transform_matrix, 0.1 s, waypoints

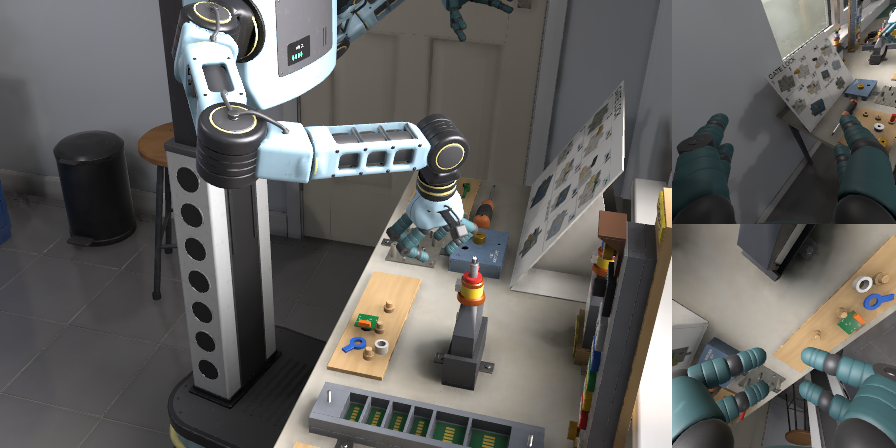R 456 -186 129, -8 17 -98, -64 -76 -8, 29, tips 19 -23 109, 19 22 109, -19 22 109, -19 -22 109. L 286 498 323, 84 -40 -36, -52 -78 -35, 112, tips 19 66 131, 19 -66 131, -19 -66 131, -19 66 131. Base. Camera 854 -1223 834, -42 75 -51, 88 48 0
right matrix: 0.763 -0.641 -0.084 0.456 -0.622 -0.763 0.173 -0.186 -0.175 -0.080 -0.981 0.129; gripper: 0.029; thumb: 0.019 -0.023 0.109; index: 0.019 0.022 0.109; middle: -0.019 0.022 0.109; ring: -0.019 -0.022 0.109
left matrix: 0.135 -0.521 0.843 0.286 -0.484 -0.777 -0.402 0.498 0.865 -0.353 -0.357 0.323; gripper: 0.112; thumb: 0.019 0.066 0.131; index: 0.019 -0.066 0.131; middle: -0.019 -0.066 0.131; ring: -0.019 0.066 0.131
base: 0.000 0.000 0.000

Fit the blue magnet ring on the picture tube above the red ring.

right matrix: 0.890 -0.453 -0.048 0.438 -0.419 -0.856 0.303 -0.185 -0.179 -0.249 -0.952 0.119; thumb: 0.019 -0.022 0.109; middle: -0.019 0.021 0.108; ring: -0.019 -0.021 0.108
left matrix: 0.135 -0.520 0.843 0.285 -0.484 -0.777 -0.402 0.498 0.864 -0.354 -0.357 0.324
base: 0.000 0.000 0.001
